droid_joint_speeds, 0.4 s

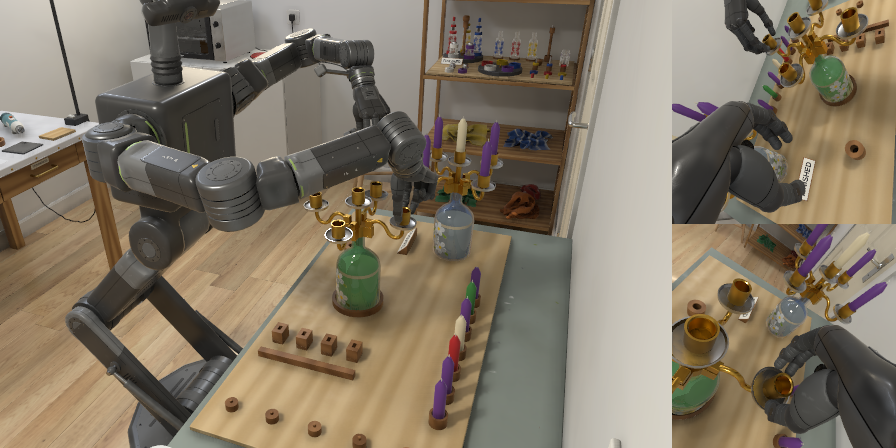R joints 93 20 -78 65 110 -74 -38, 551 -19 1027, -6 -1 -100, 13 99 -1, 36, tips 15 21 124, 24 73 126, 6 72 125, -10 40 66, -22 39 59. L joints 135 78 -119 123 108 -60 -7, 378 258 1056, 0 0 -100, -64 77 0, 45, tips 15 -16 124, 24 -76 125, 6 -77 125, -10 -40 66, -22 -39 59. Torso joints 286. Base. Camera 805 -1046 1571, -32 82 -48, 93 36 -2

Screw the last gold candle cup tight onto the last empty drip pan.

[0.04, -0.37, 0.01, -0.77, 0.28, -0.63, -1.13, 0.62, 0.000, 0.000, 0.000, 0.000, 0.000, 0.000, 0.000, 0.000, 0.000, 0.000, 0.000, 0.000, 0.000, 0.000, 0.000, 0.00, 0.00, 0.00, 0.01, -0.01, 0.01, 0.01, 0.53, 0.000, 0.000, 0.000, 0.000, 0.000, 0.000, 0.000, 0.000, 0.000, 0.000, 0.000, 0.000, 0.000, 0.000, 0.000, 0.003, 0.000, 0.000, 0.000]
